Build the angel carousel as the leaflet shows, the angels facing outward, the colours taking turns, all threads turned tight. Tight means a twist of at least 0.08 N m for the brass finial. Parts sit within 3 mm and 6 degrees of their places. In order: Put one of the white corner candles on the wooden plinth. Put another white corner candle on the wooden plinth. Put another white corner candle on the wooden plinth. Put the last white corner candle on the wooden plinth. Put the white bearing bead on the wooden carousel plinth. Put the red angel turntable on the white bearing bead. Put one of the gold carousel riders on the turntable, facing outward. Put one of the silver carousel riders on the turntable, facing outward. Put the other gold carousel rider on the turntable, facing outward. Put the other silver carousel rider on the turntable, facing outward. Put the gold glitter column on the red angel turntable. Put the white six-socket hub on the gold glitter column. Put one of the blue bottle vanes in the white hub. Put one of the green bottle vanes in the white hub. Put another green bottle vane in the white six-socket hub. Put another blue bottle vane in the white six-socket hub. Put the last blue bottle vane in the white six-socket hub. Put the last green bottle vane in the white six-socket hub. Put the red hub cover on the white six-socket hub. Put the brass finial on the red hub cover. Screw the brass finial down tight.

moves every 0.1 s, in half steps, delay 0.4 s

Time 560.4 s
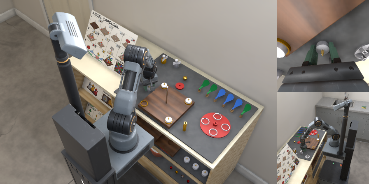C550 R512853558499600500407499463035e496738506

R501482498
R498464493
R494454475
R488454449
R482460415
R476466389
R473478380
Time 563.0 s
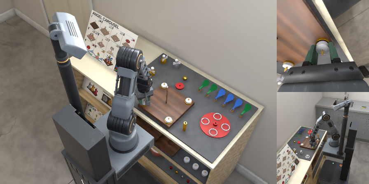C550 R505844523499600500407499462035e490721483

hold
R500500500500500500511
hold
hold
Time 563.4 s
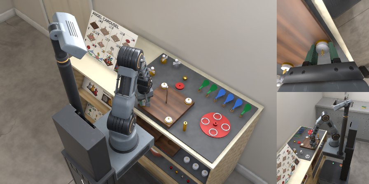C550 R505846523499600500407499462035e491722485

hold
hold
hold
hold
hold
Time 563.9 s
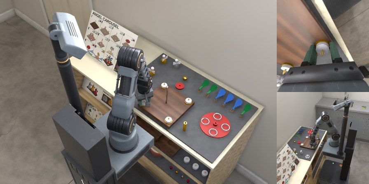C550 R505846523499600500407499462044e491722485

R500482500
R499462502500502500491
R500442506500506500500
R501430515500512500500
R500414530500522500500
R499398544500532500500
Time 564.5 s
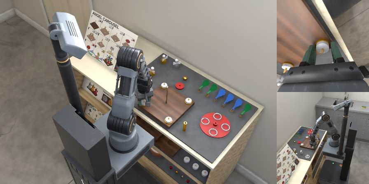C550 R505844523499600500407499462046e491721484

R500388553500540500500
R501386558500542500500
R500392570500546500500
R499404587500548500500
